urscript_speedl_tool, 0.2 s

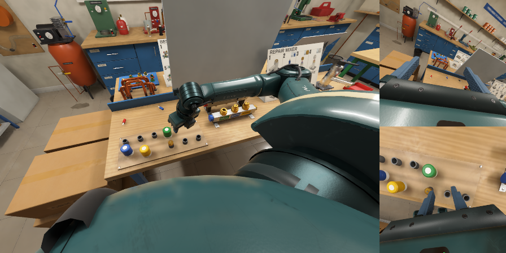R -40 415 351, -21 95 24, 76 0 65, 40. L -375 9 119, -16 23 96, 94 -25 22, 110. Base. Head -35 50. Camera 518, 0 76 65, 100 0 0

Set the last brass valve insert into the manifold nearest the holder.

speedl(in_tool([0.016, -0.172, 0.045, 0.10, 0.00, -0.34]), a=5) # right
rq_move(161) # right
speedl(in_tool([0.000, 0.000, 0.000, 0.00, 0.00, 0.00]), a=5) # left
rq_move(0) # left
set_base([0.000, 0.000, 0.00])
set_head([0.00, 0.00])
